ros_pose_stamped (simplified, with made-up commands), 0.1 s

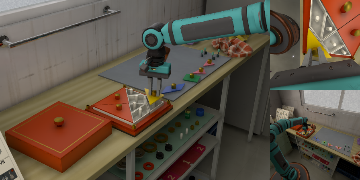R 591 84 885, 0 0 -100, 95 30 0, 20. Base. Camera -25 1103 1507, 51 -73 -46, -82 -57 1
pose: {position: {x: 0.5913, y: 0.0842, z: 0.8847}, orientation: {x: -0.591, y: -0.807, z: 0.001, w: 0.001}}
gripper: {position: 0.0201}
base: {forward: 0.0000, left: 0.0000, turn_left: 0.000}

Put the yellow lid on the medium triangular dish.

pose: {position: {x: 0.5908, y: 0.0839, z: 0.8785}, orientation: {x: -0.591, y: -0.807, z: 0.001, w: 0.001}}
gripper: {position: 0.0004}
base: {forward: -0.0001, left: 0.0002, turn_left: 0.000}
